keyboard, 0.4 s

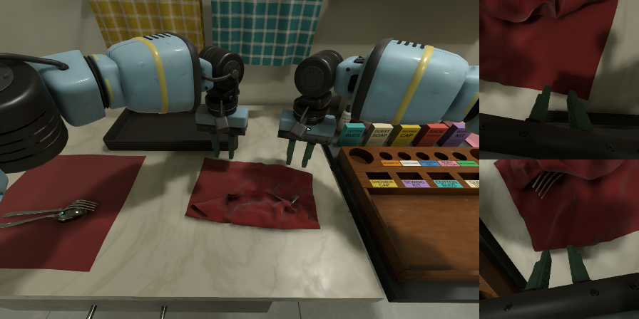R 142 360 358, -1 100 -7, -97 1 26, 27. L -40 362 388, -1 100 -8, -99 0 16, 27. Base. Head 0 45. Camera 1205, 0 71 71, 100 0 0

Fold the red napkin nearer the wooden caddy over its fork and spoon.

R> f7 w4 i3 e1 l1 L> a1 f6 w3 i3
